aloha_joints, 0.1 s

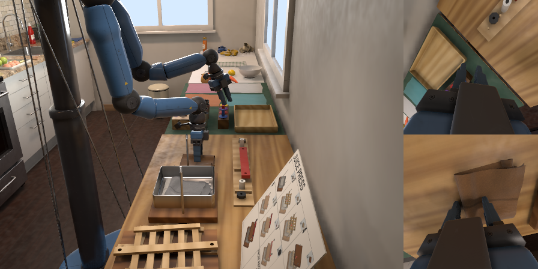R joints -29 3 78 -4 -84 44, 392 -59 15, -2 -8 -100, -26 -96 9, 53. L joints -1 10 96 3 -85 -69, 568 193 171, 34 -6 -94, -89 -35 -30, 23. Torso joints 842. Base. Camera 232 -1426 709, 12 91 -40, 99 -14 -3
[-0.024, 0.166, 1.667, 0.049, -1.487, -1.196, 0.25, -0.504, 0.049, 1.358, -0.064, -1.467, 0.776, 0.56, 0.842, 0.000, 0.000, 0.000]

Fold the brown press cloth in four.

[-0.024, 0.166, 1.668, 0.049, -1.487, -1.195, 0.25, -0.494, 0.039, 1.369, -0.065, -1.468, 0.767, 0.35, 0.842, 0.000, 0.000, 0.000]
